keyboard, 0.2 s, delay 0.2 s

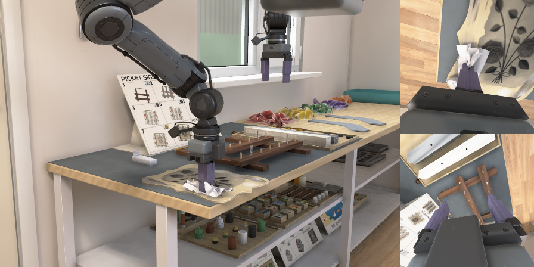R 270 103 1603, 0 100 0, 59 0 -81, 94. L 15 336 1063, 0 100 0, 57 0 82, 3. Base. Camera 354, 0 19 98, 100 0 0

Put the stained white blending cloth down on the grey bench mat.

L> d13 s8
